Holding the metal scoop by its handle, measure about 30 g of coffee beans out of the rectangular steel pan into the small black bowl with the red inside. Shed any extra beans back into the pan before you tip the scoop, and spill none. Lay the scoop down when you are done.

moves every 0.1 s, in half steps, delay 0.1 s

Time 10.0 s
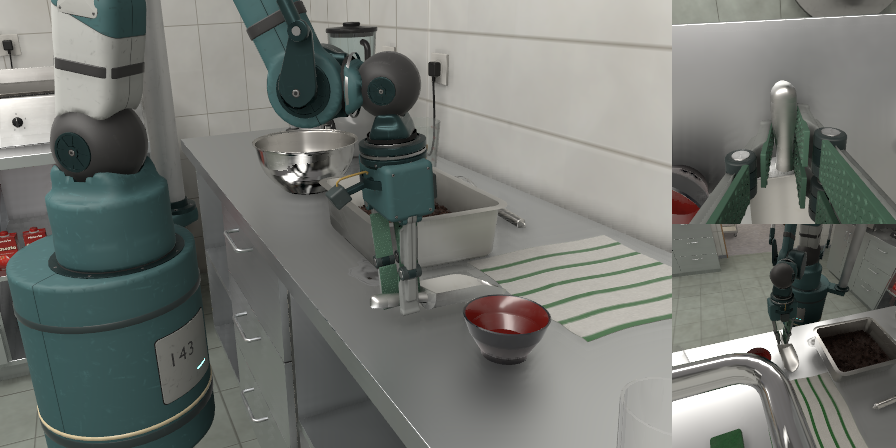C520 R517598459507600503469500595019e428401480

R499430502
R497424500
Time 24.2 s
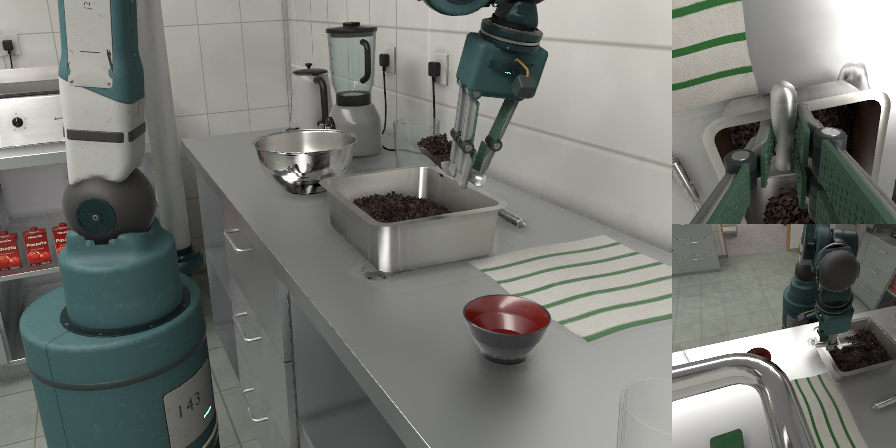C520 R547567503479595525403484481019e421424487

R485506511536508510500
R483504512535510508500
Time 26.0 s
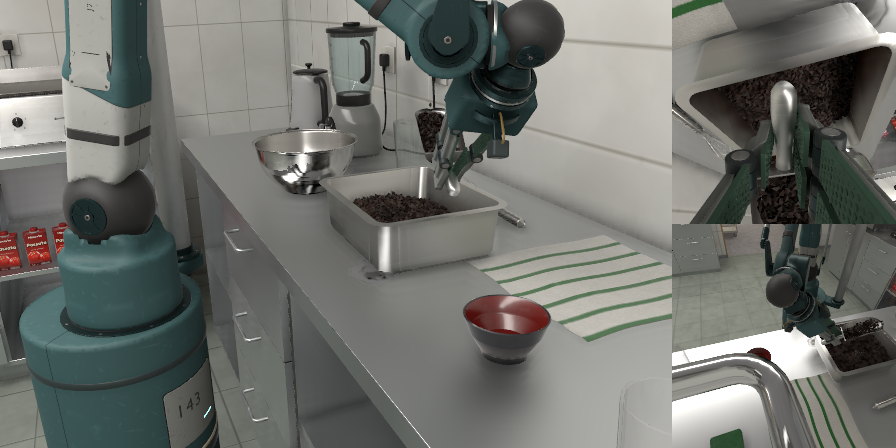C520 R541566505480576562402484488019e426425483

R507460407476500498500
R509464408474498499500
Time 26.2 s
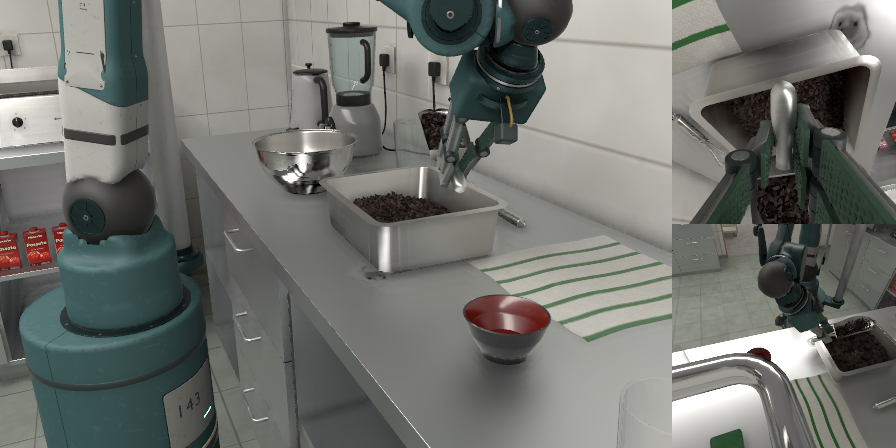C520 R542562495481581555402484490019e421424483

R509466406474498499500
R509470406476498498500
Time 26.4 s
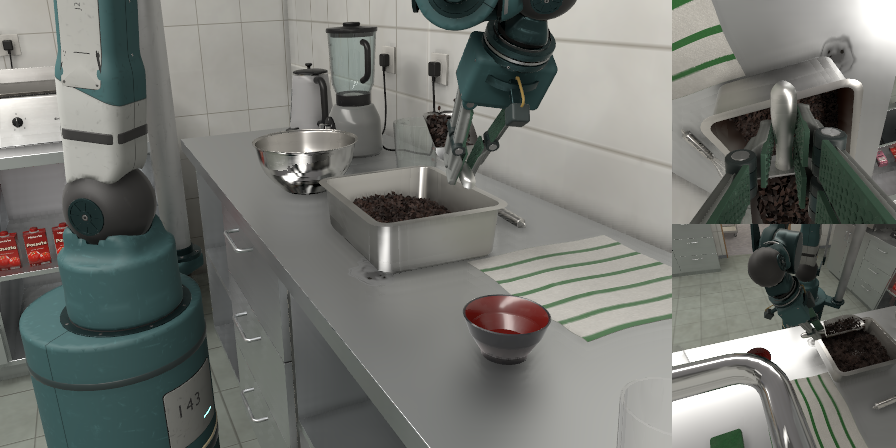C520 R543558484481586547402483490019e419424483

R510476404478498498500
R511482405480498499500
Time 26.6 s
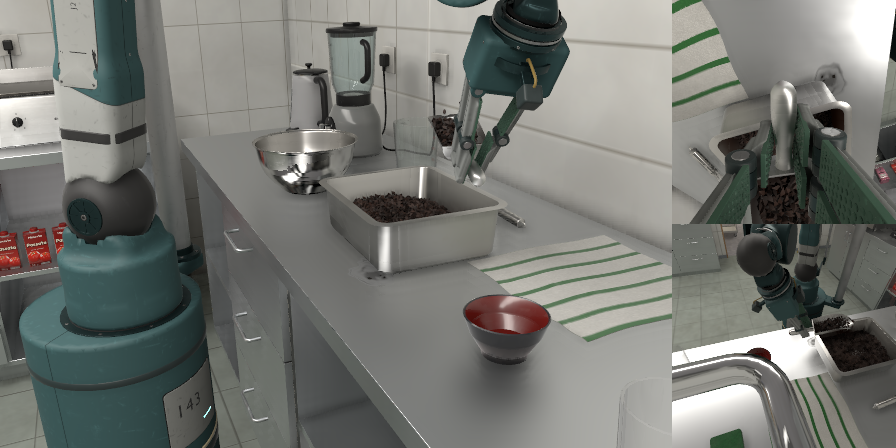C520 R544555474481589541402483491019e418424483

R510498404482498500500
R510516404483500499500
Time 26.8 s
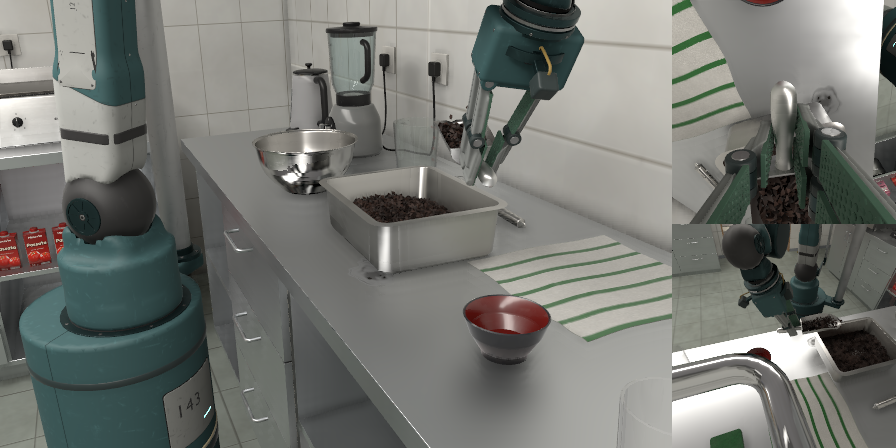C520 R545555463481592535402483491019e420424482

R511530405486500498500
R510540410486498498500
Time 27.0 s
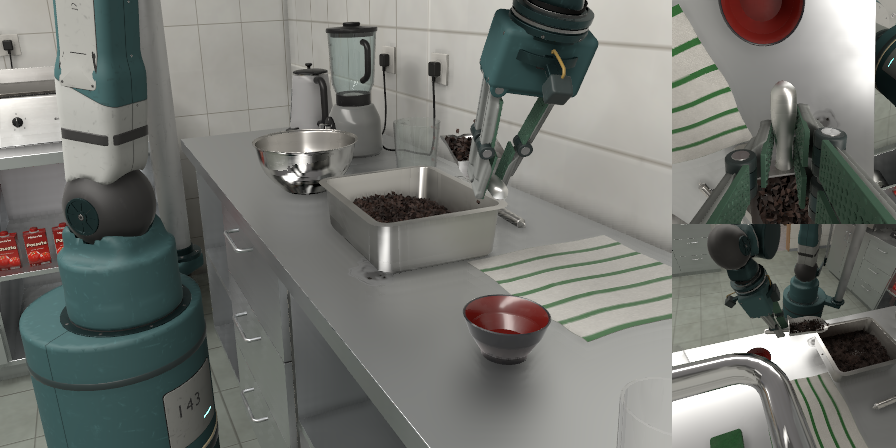C520 R546558453482593532402483493019e423424480

R509546411484498500500
R508546413484498500500
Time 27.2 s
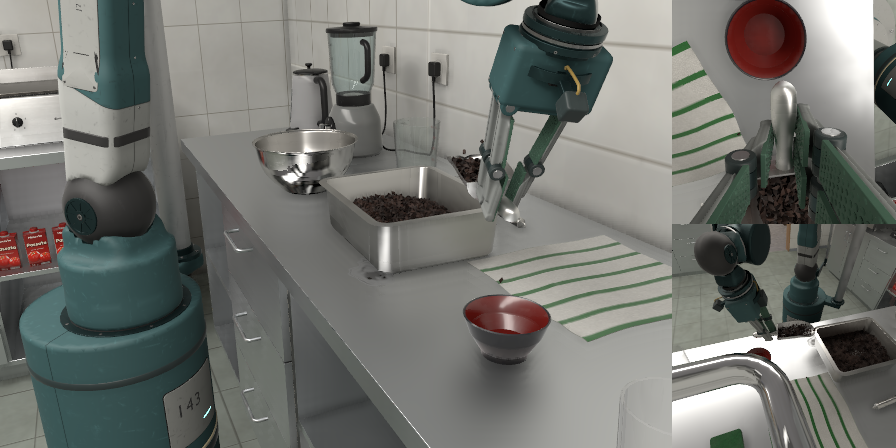C520 R547563443482594527402483493019e428425477

R509546411486498498500
R511544412486498498500
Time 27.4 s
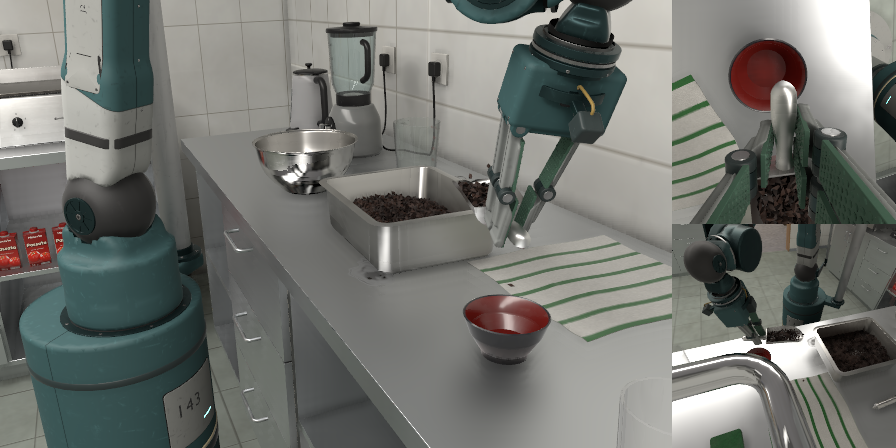C520 R548568433482596523402483493019e432426474

R510534417484500500500
R509526421484500500500
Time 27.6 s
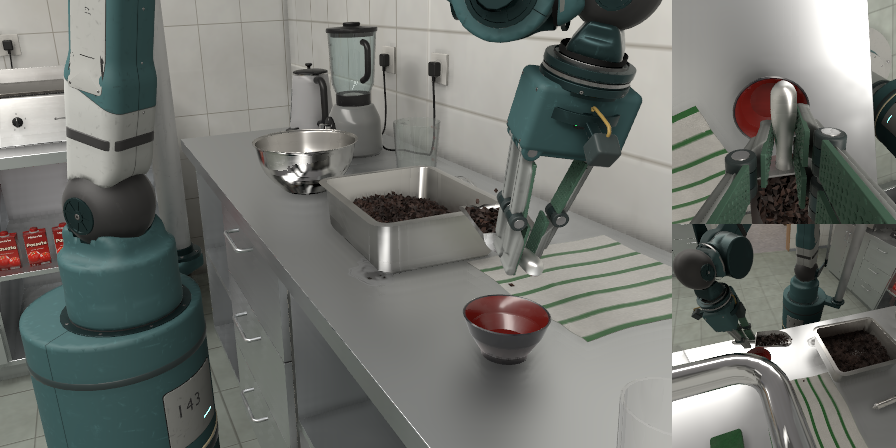C520 R549572424482596519402483494019e436427471

R508520425483498499500
R508518428484498497500
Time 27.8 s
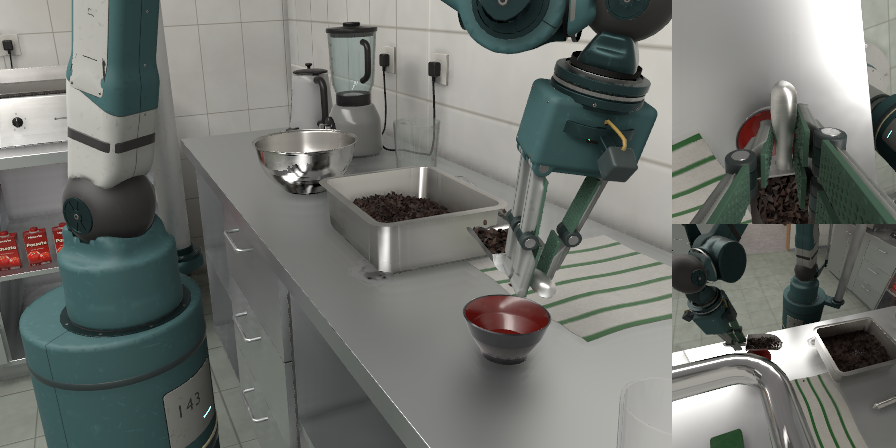C520 R550575415482597514402483494019e439428469

R508516428483498499500
R509514427483498499500
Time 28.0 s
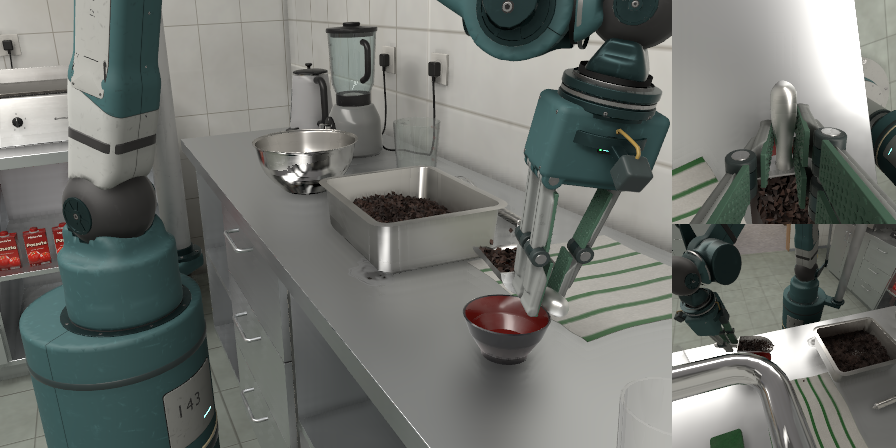C520 R551576407483598509402483495019e441429467

R508512428481500497500
R507510433481500497500
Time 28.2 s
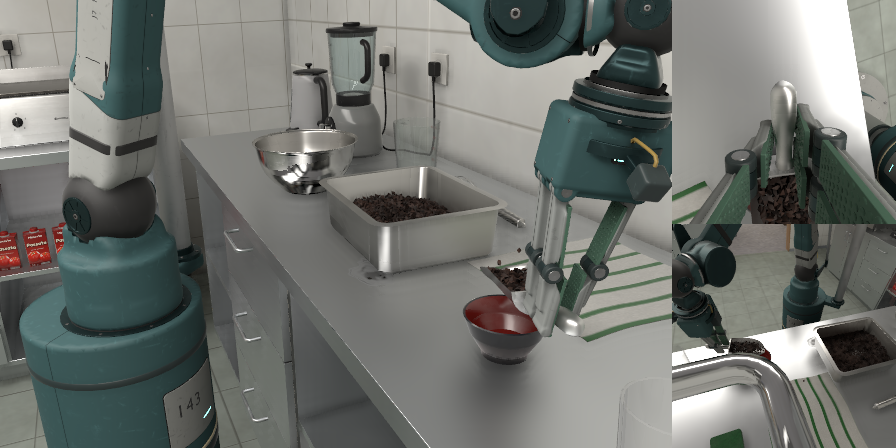C520 R552578397484599502401484496019e442429466

R505506460
R502502486493498499500
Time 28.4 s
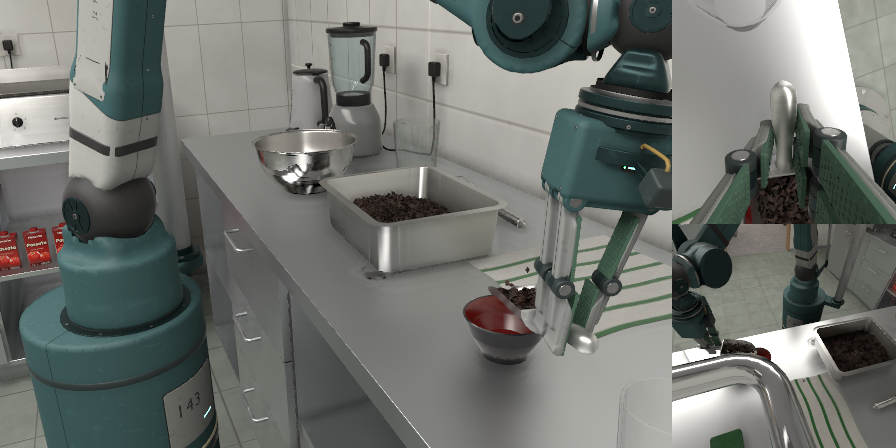C520 R553579394484599498401484496019e443430465

hold
hold
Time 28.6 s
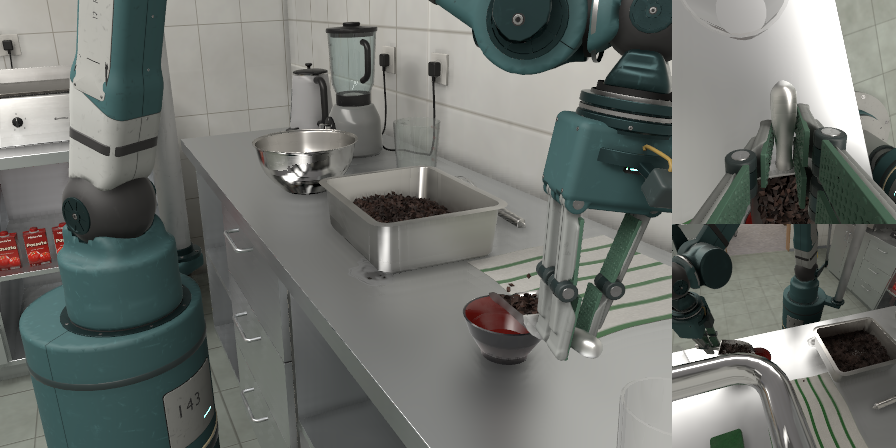C520 R553579394484599497401484496019e443430465

hold
hold
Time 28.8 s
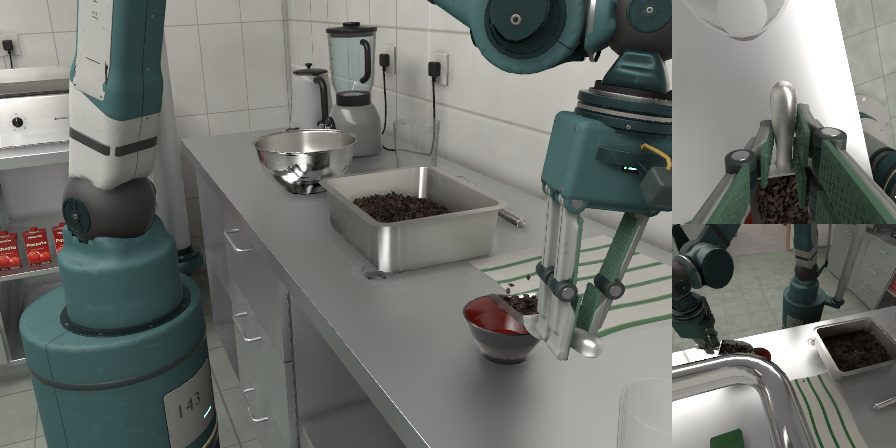C520 R553579394484599497401484496019e443430465

hold
hold
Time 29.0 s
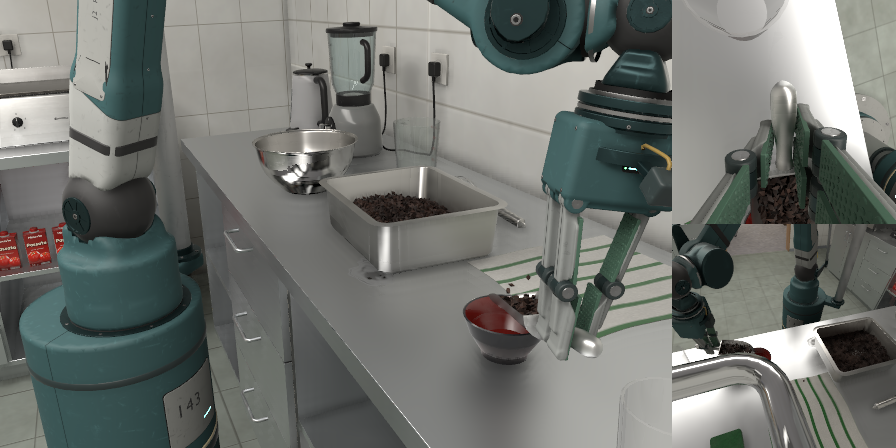C520 R553579394484599497401484496019e443430465

hold
R501490506486500498500
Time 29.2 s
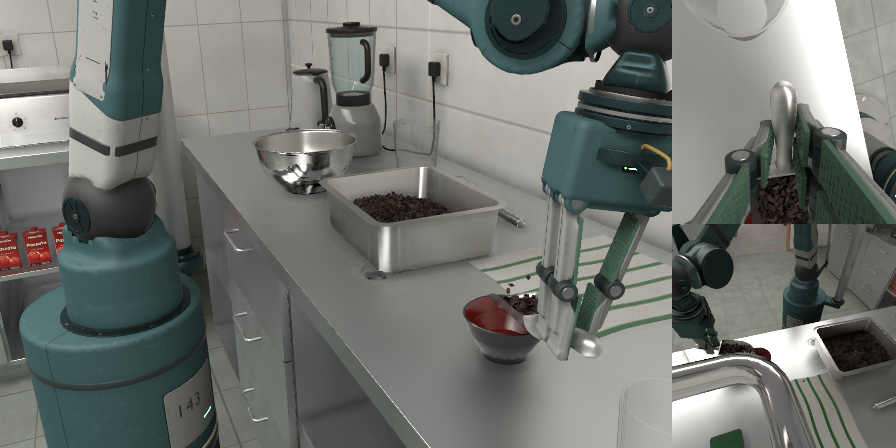C520 R553579394484599497401484496019e443430465

R500478513471500497500
R499472520464500496500
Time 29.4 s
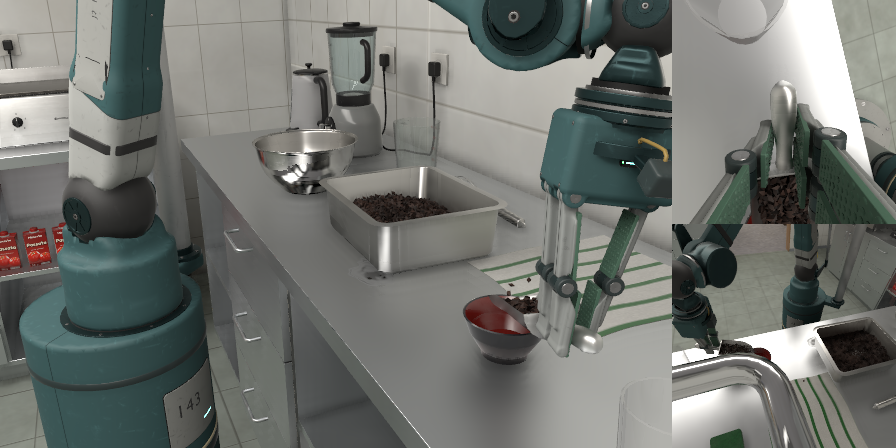C520 R553576395485598487401485498019e439428469

R499472520464500496500
R498474524464500496500
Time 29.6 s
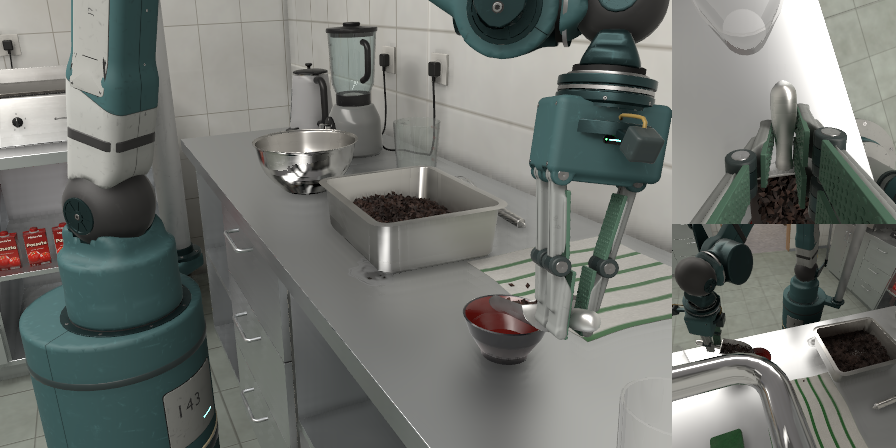C520 R552573397487595473401486500019e435427474

R497474526464500496500
R497474529466500497500
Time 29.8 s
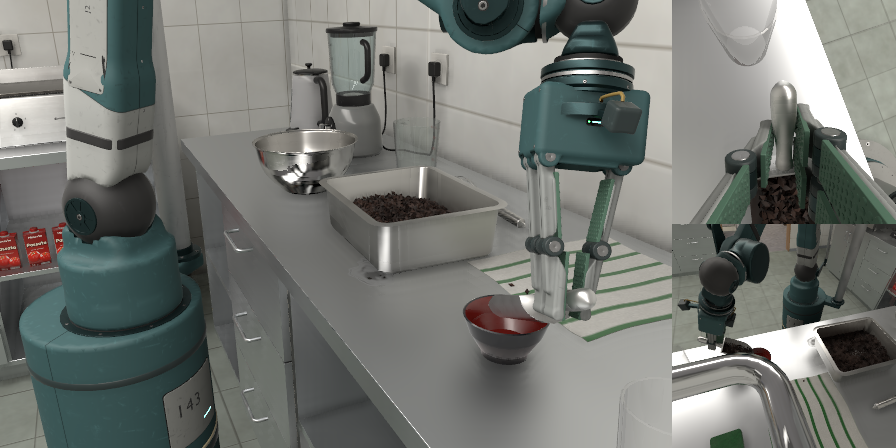C520 R552571400488591460401488502019e431426478

R497474531466500497500
R497476531467500499500
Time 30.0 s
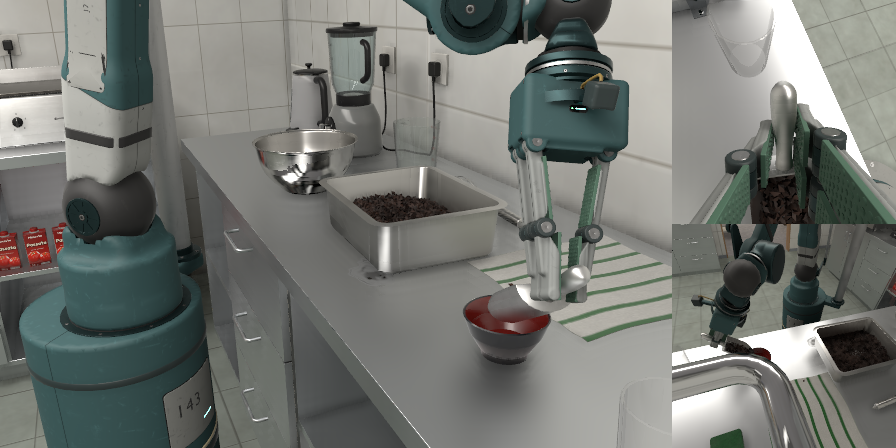C520 R552568403490585448401490503019e428425480

R497478531470500498500
R497482531471500497500
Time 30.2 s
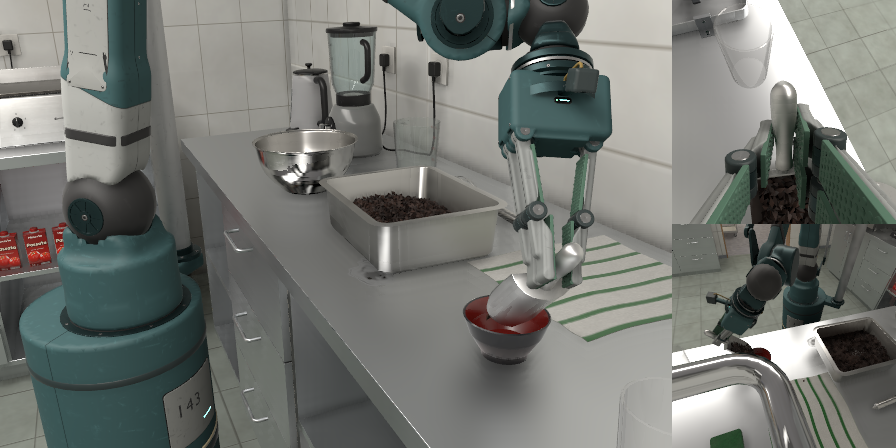C520 R551565407491578438400491504019e427425482

R497484531470500498500
R497484534470502498500
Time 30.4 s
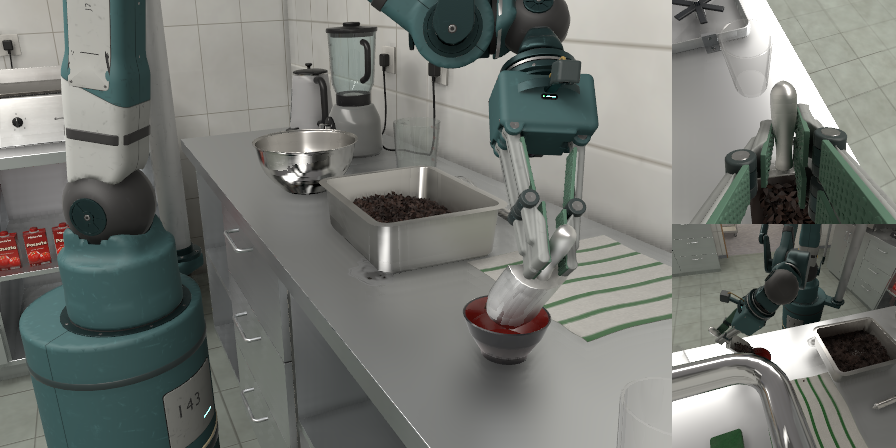C520 R551563410492570429400494504019e427425484

R497486534470502498500
R496488536470502498500
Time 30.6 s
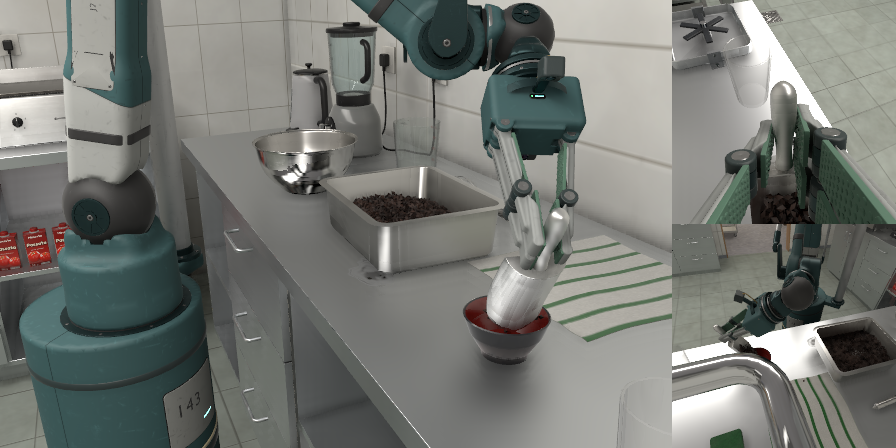C520 R550561415493558419400496505019e429425485

R496488539470502498500
R498490540470502498500
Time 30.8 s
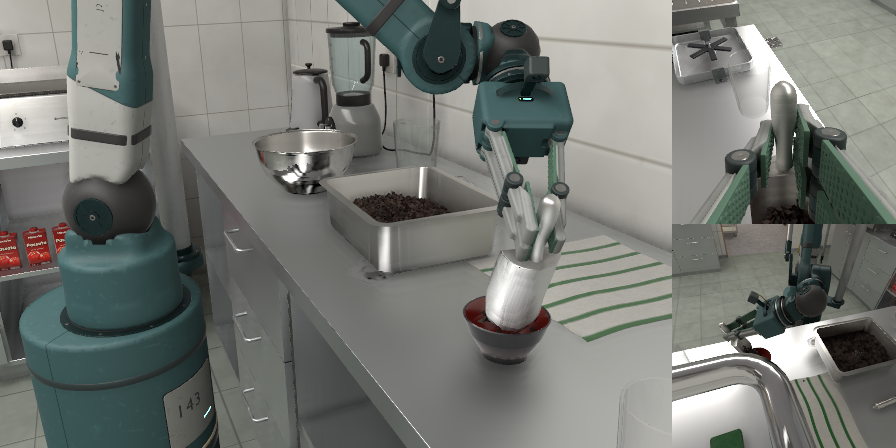C520 R550560420494548412400498506019e432426486

R498492540470502498500
R498496540470502498500
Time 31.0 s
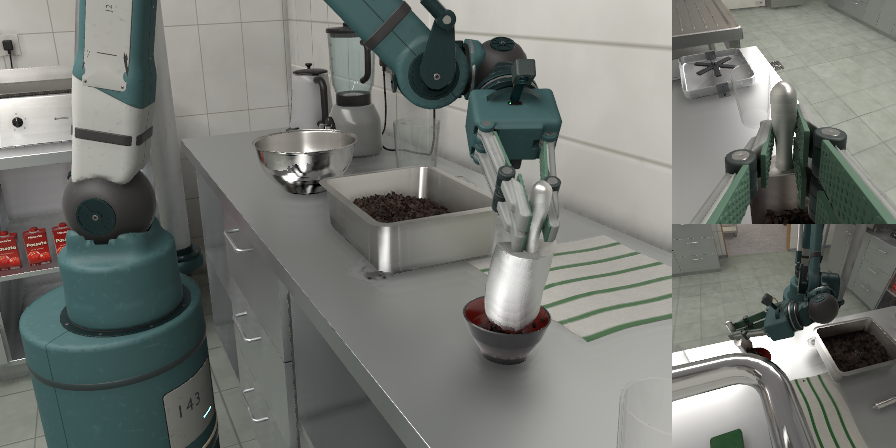C520 R550559423495540409400500505019e437427488

R498498540470504498500
R498500540470504498500
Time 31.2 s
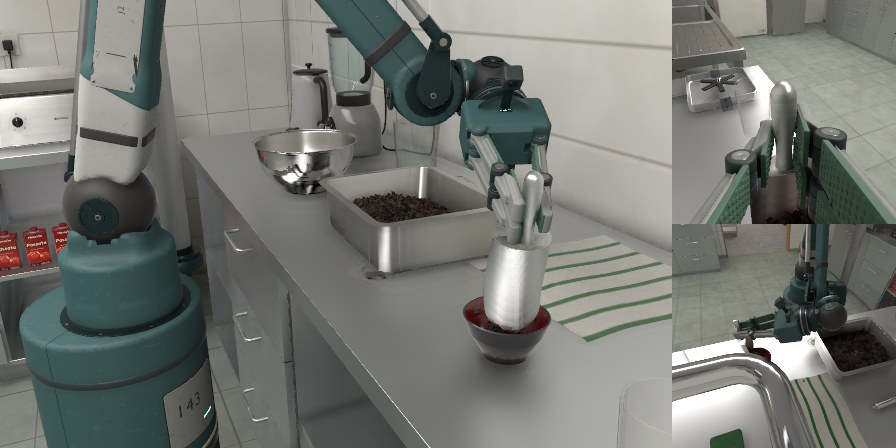C520 R549559428496529404400502505019e444428490

R497502541470504498500
R495506540470504498500
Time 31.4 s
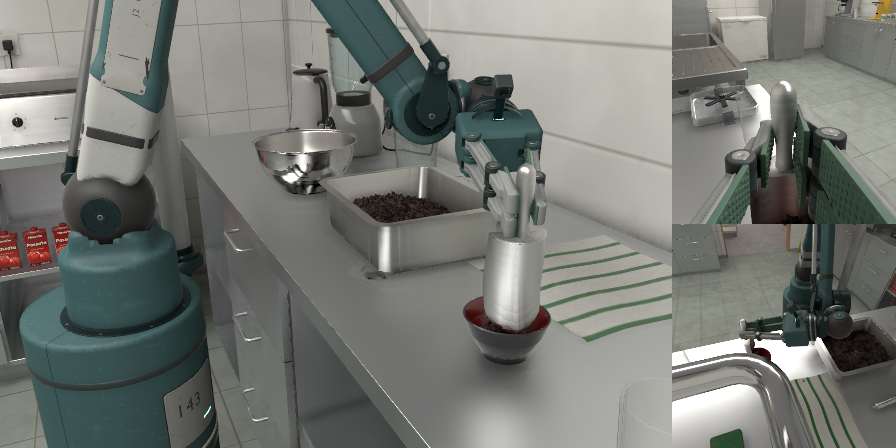C520 R549559433496517402400504505019e452431493

R498508540470504498500
R498512540470504498500
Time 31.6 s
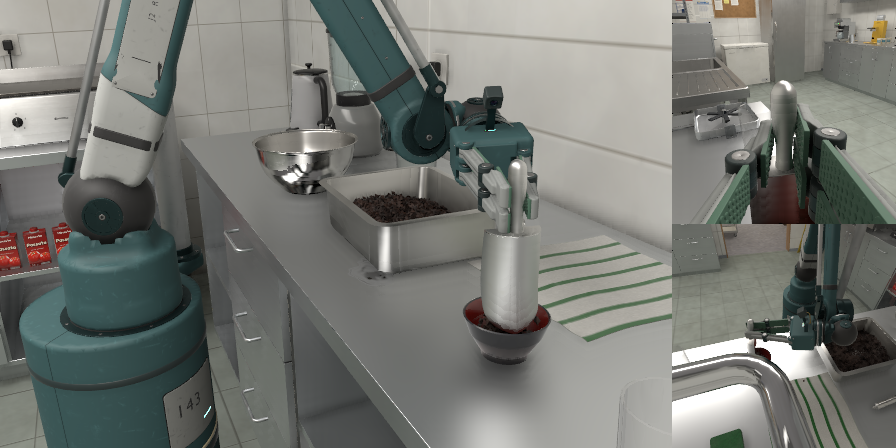C520 R548559437496506400400505504019e462435497

R498510540471504497500
R498496540483504499500
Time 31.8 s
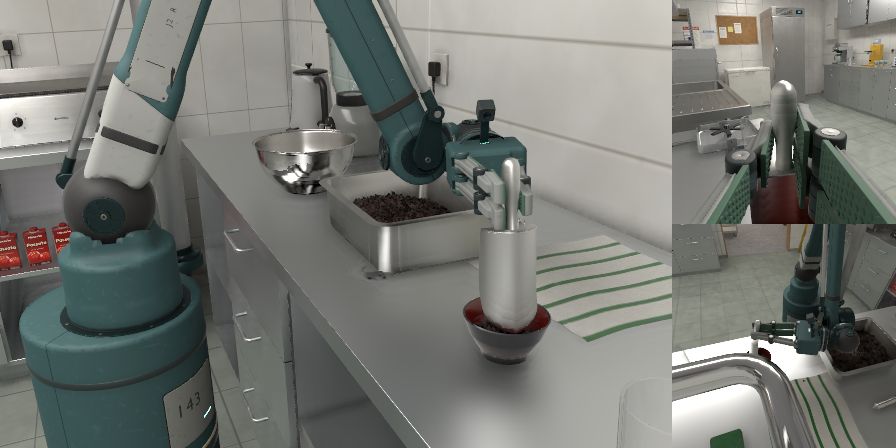C520 R548560443496492400400507503019e471440501

R496484533
R498496499
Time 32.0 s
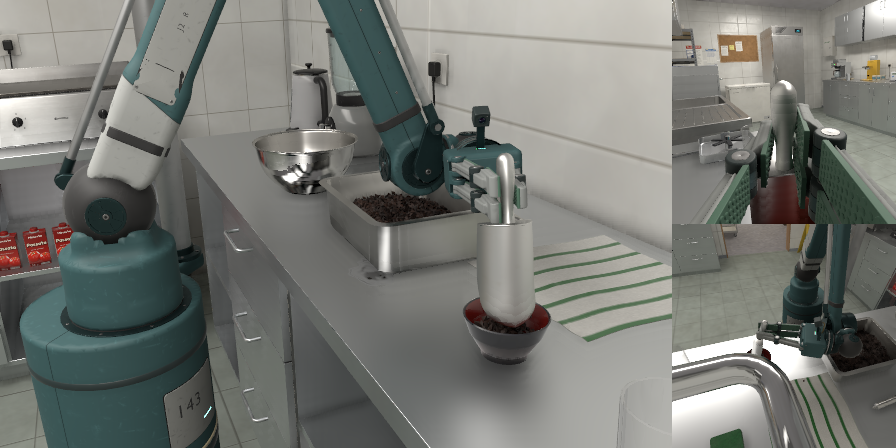C520 R547558446495493400400507505019e471440503

R504512470
R502504491
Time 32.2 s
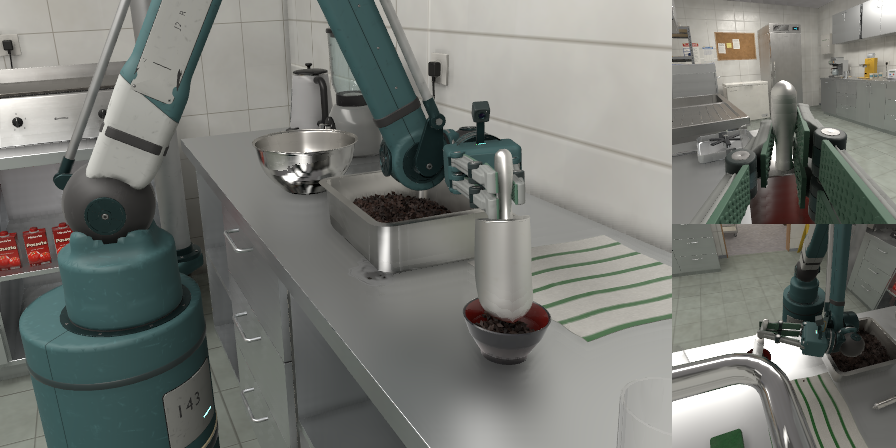C520 R547560443494492400400507505019e473440501

R499490526
R501498506
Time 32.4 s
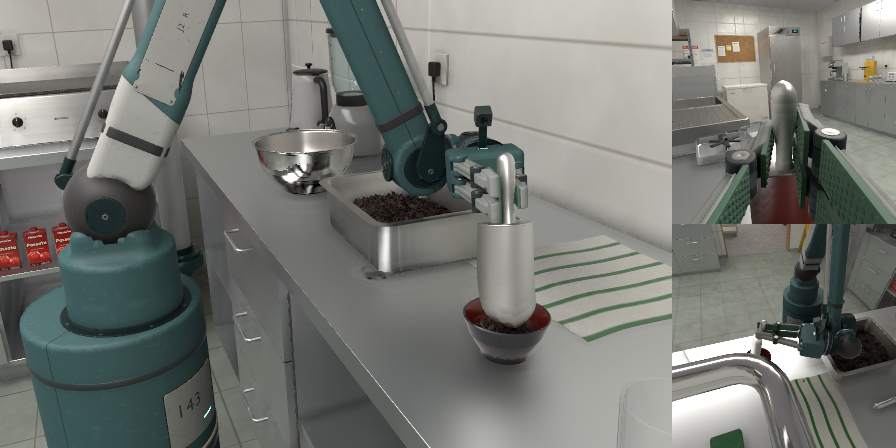C520 R547558446494492400400507505019e472440503

R503512474
R501504493
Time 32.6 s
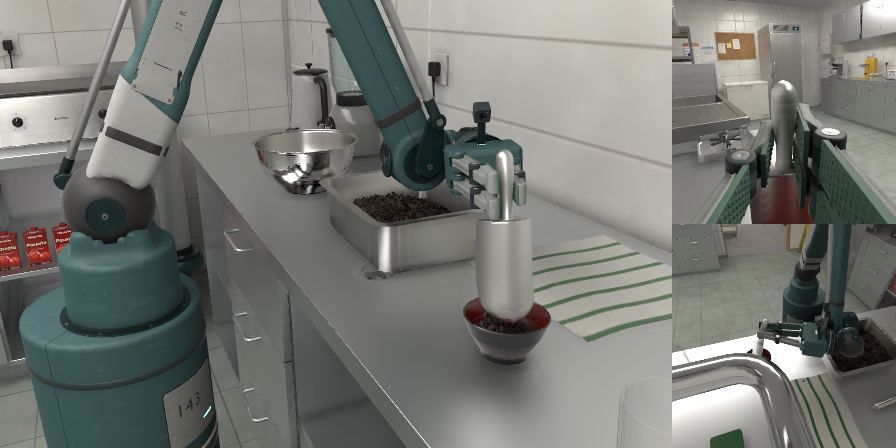C520 R548560443494492400400507505019e473441501

R498488524
R498496506
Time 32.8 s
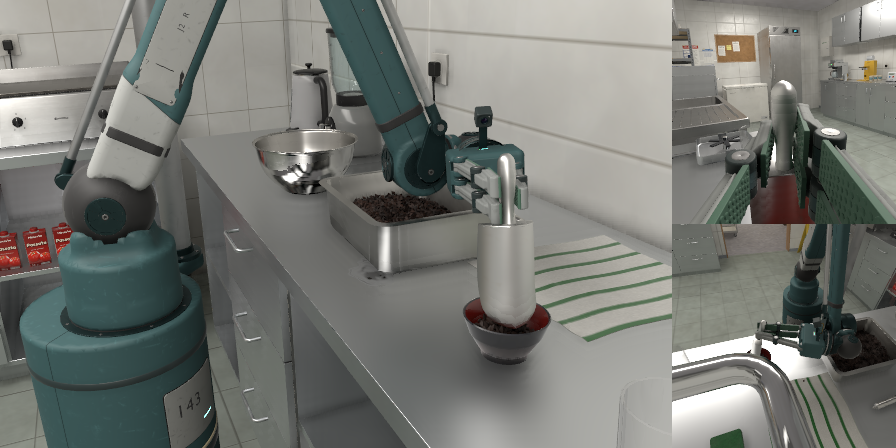C520 R547559446494492400400507505019e472440502

R503514471
R503514471
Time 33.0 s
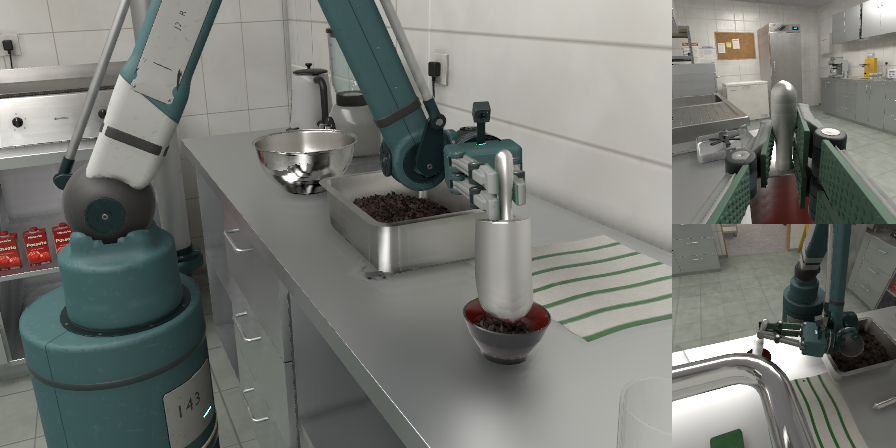C520 R547560442494492400400507505019e473441501

hold
R500500500
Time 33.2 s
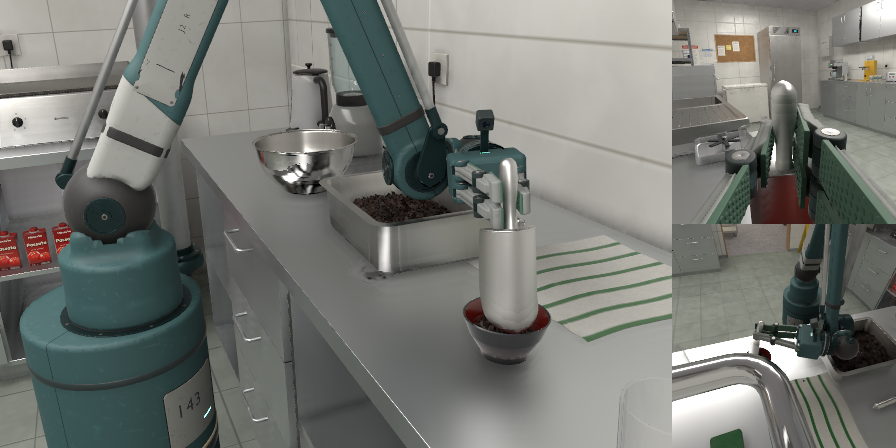C520 R548560442494492400400507505019e474441501

R500500500500500500500
hold
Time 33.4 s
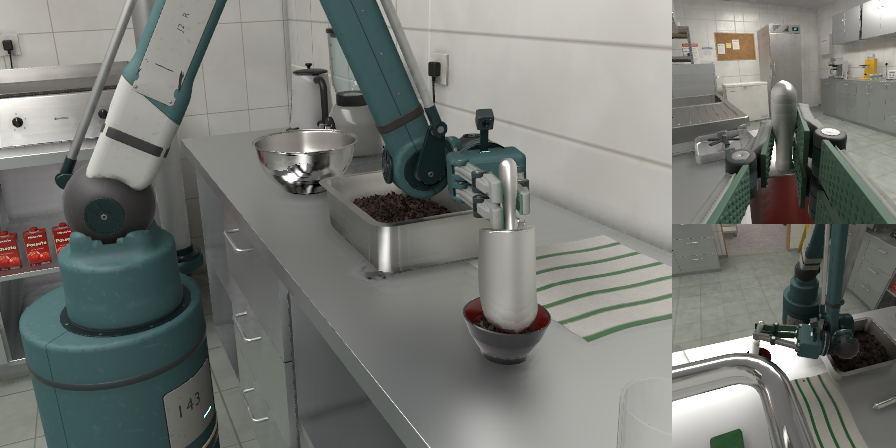C520 R548561442494492400400507505019e474441501

hold
hold
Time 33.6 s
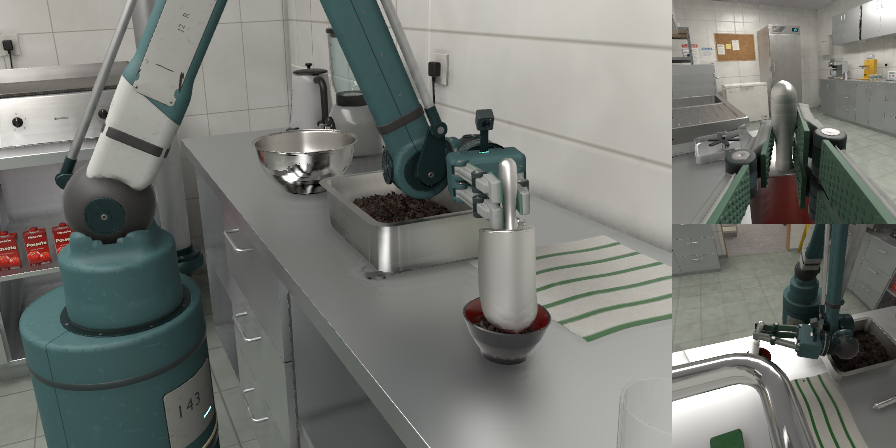C520 R548561442494492400400507505019e474441501

R504492480514500502500
R505486460531500503500
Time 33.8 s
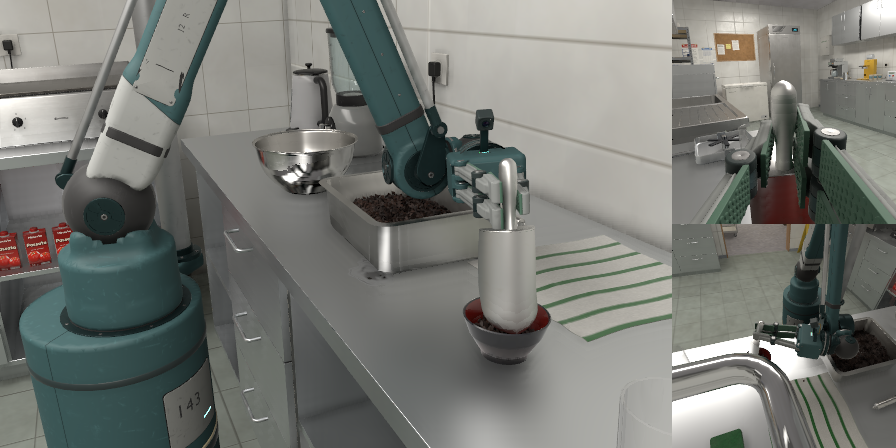C520 R548559438493500400400506507019e471439500

R501486452539498504500
R503488456536496504500
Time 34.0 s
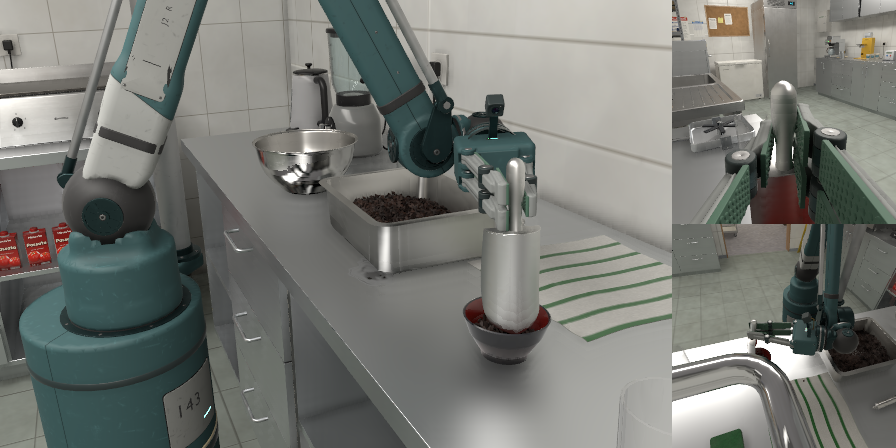C520 R549558435492511401400504508019e459434495

R504490454536496504500
R503492456537496502500
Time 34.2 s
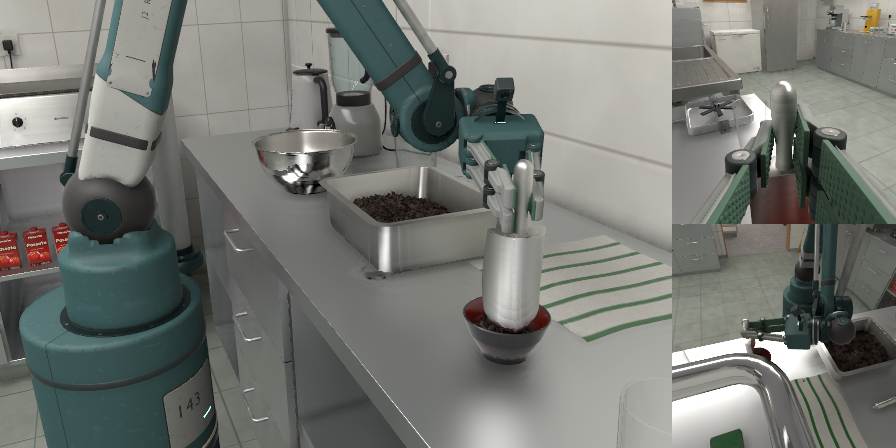C520 R549557429492525403400501509019e449430491

R502494454536496501500
R503496456536496501500
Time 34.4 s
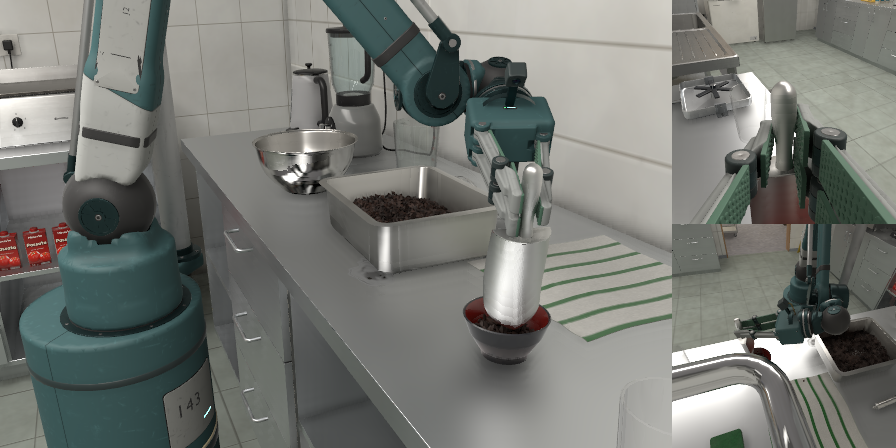C520 R549557424491538408400499509019e439427489

R503494456537498502500
R502492457536500501500
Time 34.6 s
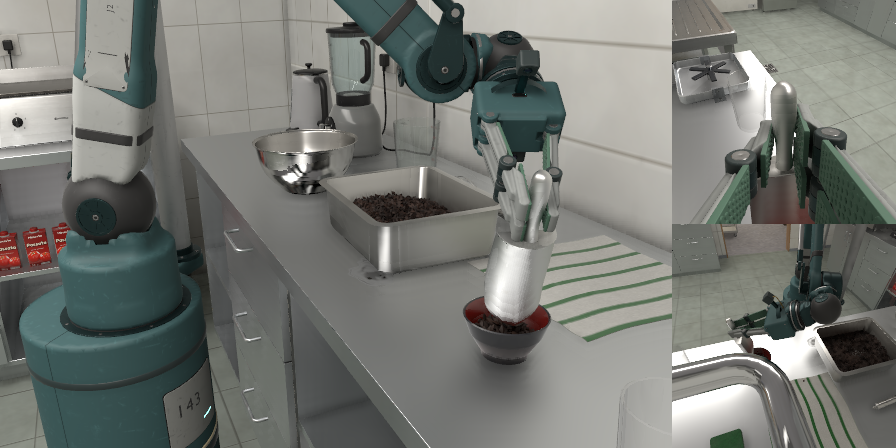C520 R550556419490551414400496509019e431425486

R499494460536502501500
R498496462534504500500
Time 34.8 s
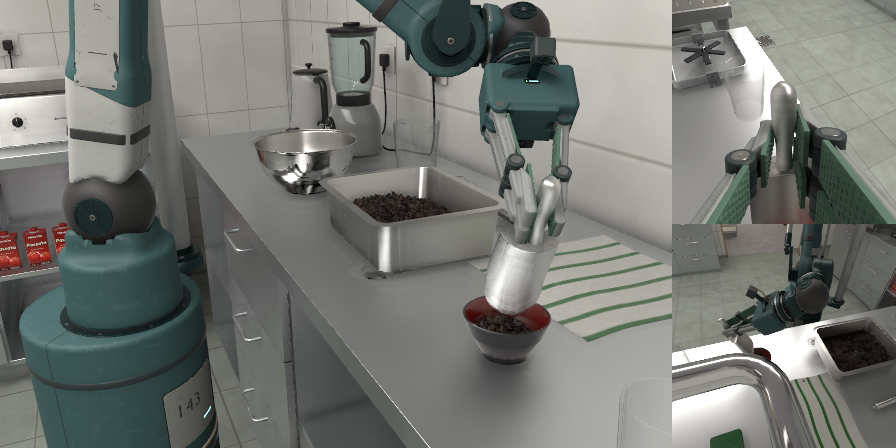C520 R550556414488565425401493510019e426425485

R494504466534508500500
R492514472534510500500
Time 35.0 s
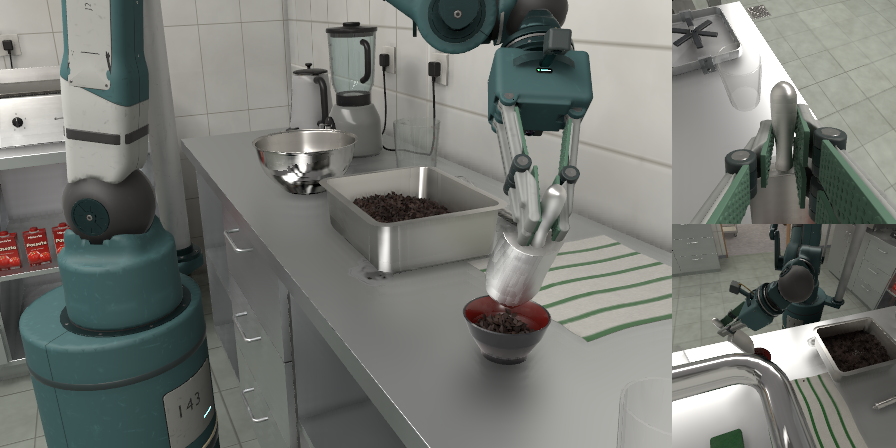C520 R549556411486572432401492512019e424424484

R486522483533514499500
R481526495529518496500
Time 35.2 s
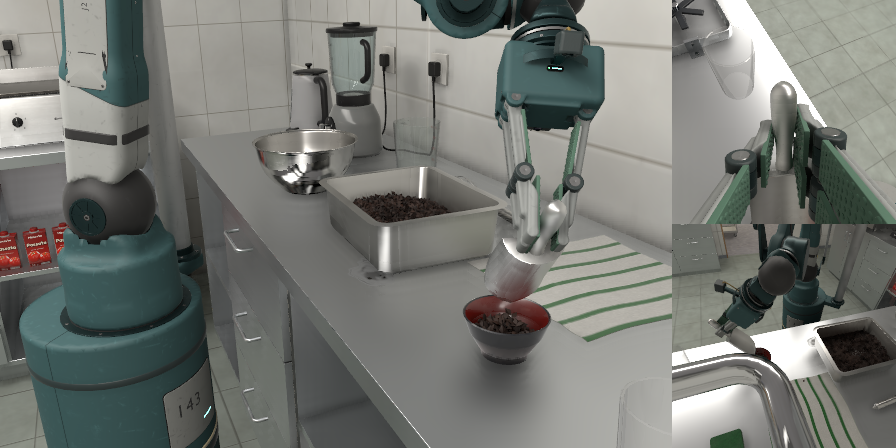C520 R548559409483580443402490517019e424424483

R478530508525522495500
R473532519524526494500
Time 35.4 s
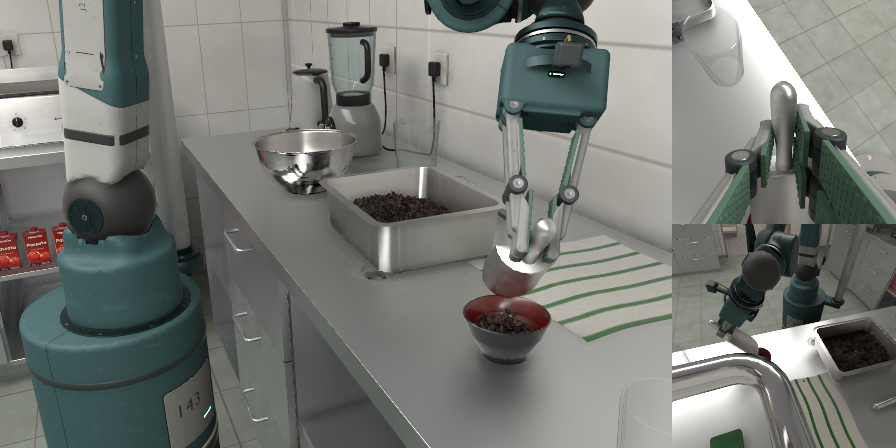C520 R545563410480587455404491526019e424424482

R470532530522528492500
R466530534520530491500
